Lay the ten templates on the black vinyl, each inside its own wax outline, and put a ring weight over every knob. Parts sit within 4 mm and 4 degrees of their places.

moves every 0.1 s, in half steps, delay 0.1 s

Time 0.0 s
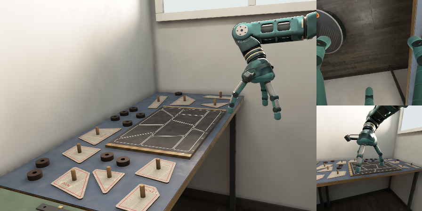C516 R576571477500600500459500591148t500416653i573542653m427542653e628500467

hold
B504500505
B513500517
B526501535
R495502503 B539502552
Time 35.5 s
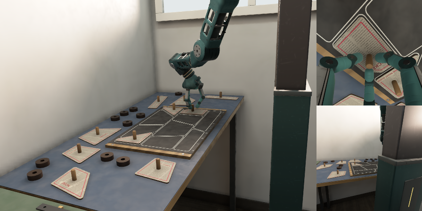C516 R538604615500600500401500513034t500474652i521512652m478513652e549530560

R472460475500476500500
R463470460500468500500
R452484443500464500500
R448494429502460499500
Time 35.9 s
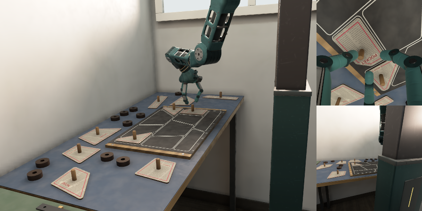C516 R533596610500600500400500498048t500467653i528516653m473516653e549533553

R446502421500458500500
R444506415500458500500
R445506412497460499500
R446508406497458499500
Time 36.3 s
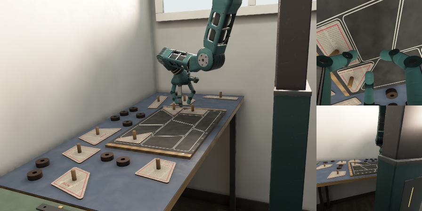C516 R522595595501600501405501469048t500467653i528516653m473516653e550537540

R449506407498458501500
R452506405498460501500
R454504404498460501500
R453504402498458501500
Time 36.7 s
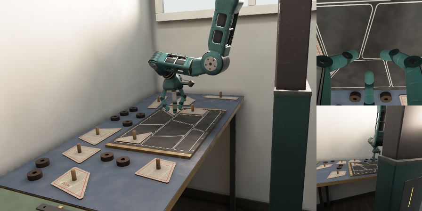C516 R512596575501600501418501443048t500467653i528516653m473516653e553539530

R456504403498458504500
R457504402497458502500
R461502400497460502500
R461500397498460504500
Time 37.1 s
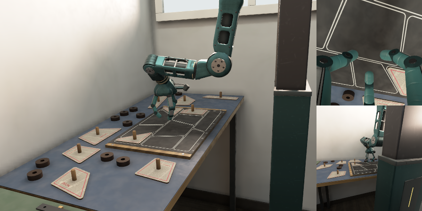C516 R503597555500600500438500421048t500467653i528516653m473516653e556540525

R464500393498458504500
R465500392497458502500
R468498388497460502500
R471498386497462502500
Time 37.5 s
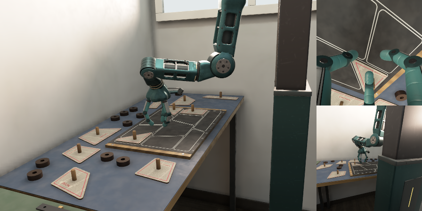C516 R495597533499600499464499407048t500467653i528516653m473516653e555540521

R476498383498462501500
R481498382498464501500
R485496382497466502500
R491496380497466502500
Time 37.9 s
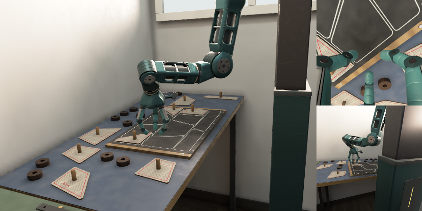C516 R490597509498600499490499400048t500467653i528516653m473516653e551539516

R497496379498468501500
R504498382500470500500
R515506392501474497500
R522514406502480496500
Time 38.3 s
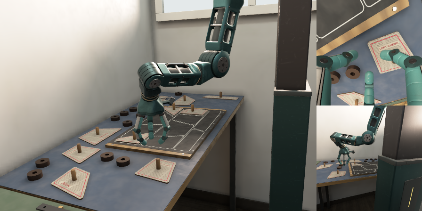C516 R489596485498600498513498401048t500467653i528516653m473516653e547537507

R521520435502486496500
R517522463501492497500
R510514486
hold
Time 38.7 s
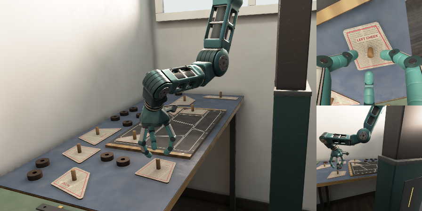C516 R493600470500600500524500403048t500467653i528516653m473516653e544535499

hold
R500500500500500500500
hold
R498508501t500507500i495497500m505497500
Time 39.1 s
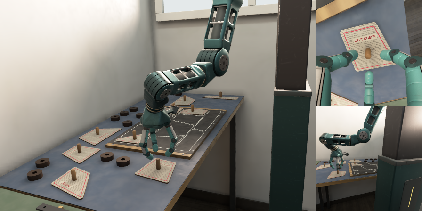C516 R494600470500600500524500403048t500467653i528516653m473516653e545535499

R498522504t500512500i490494500m510494500
R498534504t500513500i489494500m511494500
R499540503501500502500t500513500i489494500m511493500
R500536500t500509499i491495499m508495499
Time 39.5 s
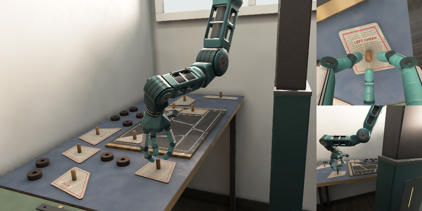C516 R494604470501600500524500403029t500478653i520512653m480511653e544534499

R500524500t500508496i490494495m510494495
R500510500t500503500i498499500m502499500
Rt500503499i496497498m505497498
Rt500513493i483490490m517490490
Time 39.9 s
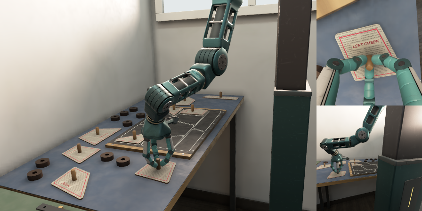C516 R494610470500600500525500403011t500487651i512507651m488507651e543534498

R500498500t500523486i472484479m528484479
R500492500t500524485i471483477m530483476
R500484500
R500474500500494500500t500522486m528484477
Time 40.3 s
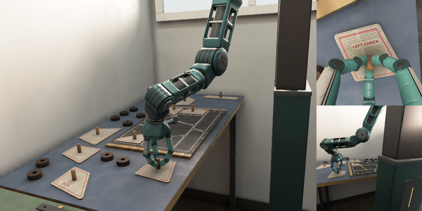C516 R494609470500600500524500403008t500489651i511506651m489506651e543534498

R500464500500486500500i472484478
R499452498499476498500m528484478
R500438500500470500500
R500436500500470500500
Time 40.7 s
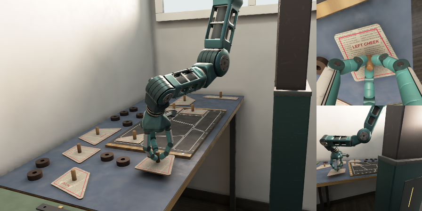C516 R494602470500600500533500406007t500489651i511506651m490506651e546535500

R501450502500478500500
R501472502500488500500
R500488500
hold
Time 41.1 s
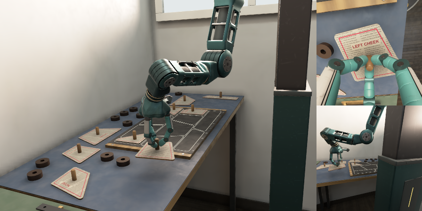C516 R494592470500600500548500412007t500489651i511506651m490506651e548537502

hold
hold
B497500496
B490500486
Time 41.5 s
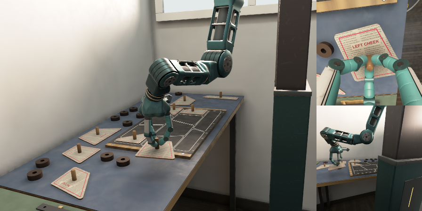C516 R494592470500600500548500412007t500489651i511506651m490506651e548537502

B478501470
B466501454
R507496500 B456502441
R507496500 B449503432
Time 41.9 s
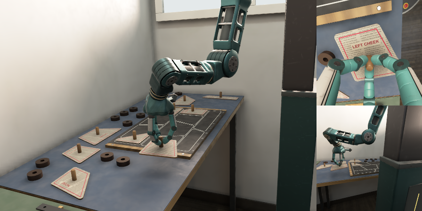C516 R498592475500600500540500408007t500489651i511506651m490506651e554537502

B445504424
B443504422
B443504424
B446504429
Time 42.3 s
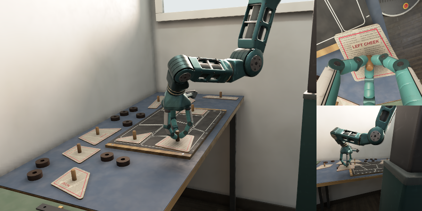C516 R513591484500600500520500402007t500489651i511506651m490506651e572537498

B452503436
B461503449
B471502463
B483501479
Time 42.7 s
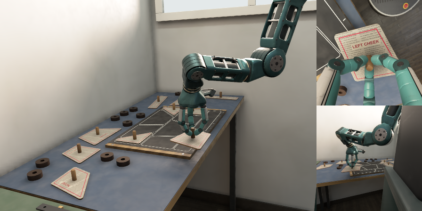C516 R526591488500600500503500400007t500489651i511506651m490506651e587537492

R494502501 B496501492
B508501489
R497502502 B520501476
B531500458
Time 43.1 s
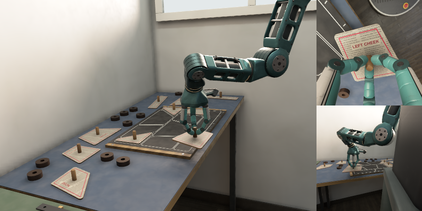C516 R526591491500600500499500400007t500489651i511506651m490506651e590537491

B540499442
R498502508 B548498431
B554497424
R500500504 B558496419
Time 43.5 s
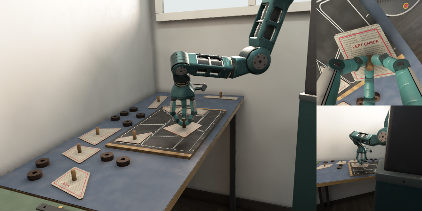C516 R518592521500600500484500401007t500489651i511506651m490506651e582537509

B558496418
B557495420
R503498501 B554496425
B548496435
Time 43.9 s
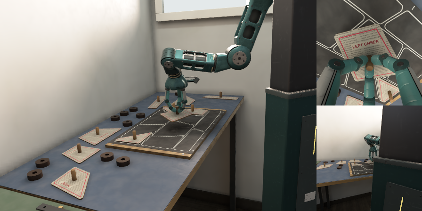C516 R516592565500600500462500407007t500489651i511506651m490506651e576537538

B540497447
B530498460
R500498493 B519499477
B509499492
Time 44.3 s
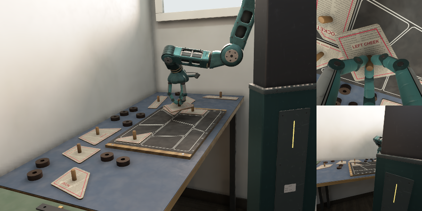C516 R520592591500600499450499413007t500489651i511506651m490506651e575537560

R499498491 B508499508
R499498494502500499500 B516499525
R499498498 B528500542
R497502507 B539501557
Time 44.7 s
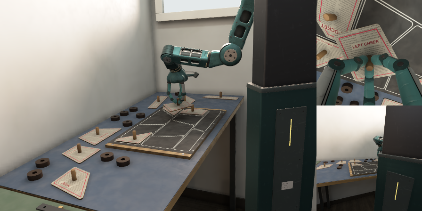C516 R518591593500600501452501412007t500489651i511506651m490506651e574536564

B548502568
B553503574
R498500501500498500500 B555503578
B555503578
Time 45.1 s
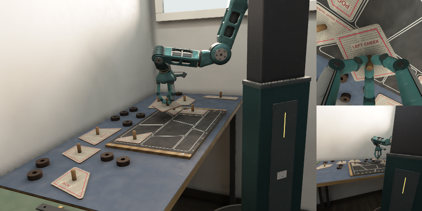C516 R506592596500600500466500406007t500489651i511506651m490506651e566536576

B551503573
R499500498 B544503565
B536502552
B526501536
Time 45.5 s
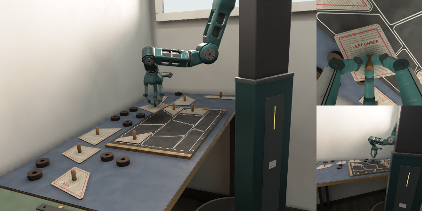C516 R489592595500600500489500401007t500489651i511506651m490506651e554537588

B514501520
hold
R505496497
hold
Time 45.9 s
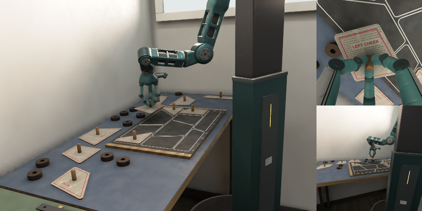C516 R485592594500600500494500400007t500489651i511506651m490506651e549536591

hold
R498502504
hold
hold
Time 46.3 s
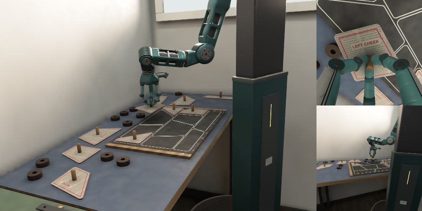C516 R486592594500600500494500400007t500489651i511506651m490506651e549537591

hold
hold
R502500492500494500500
R502500485500486500500
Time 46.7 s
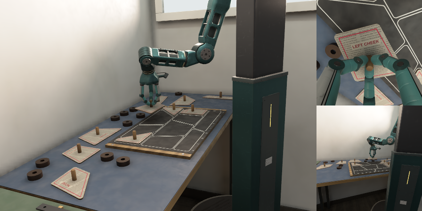C516 R486592594500600501494501400007t500489651i511506651m490506651e549537591

R503500467500474500500
R507500451500462500500
R510498433500450500500
R511498423499442498500
